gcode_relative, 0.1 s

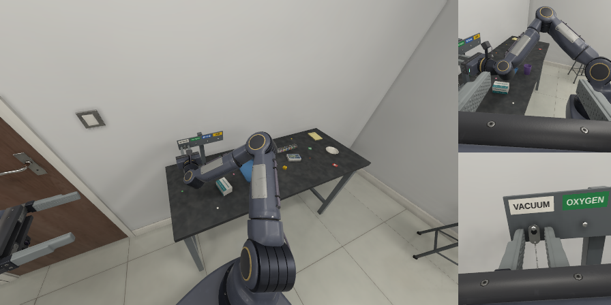R 665 -281 269, 95 -31 0, -31 -95 0, 25. L 393 110 452, -12 -98 -15, -99 11 5, 110. Base. Camera 38 -55 780, 58 -49 -65, -64 -77 0

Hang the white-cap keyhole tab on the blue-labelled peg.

T1 G91 G1 X0.0 Y0.0 Z0.0 A0.0 B0.0 C0.0 S0.0
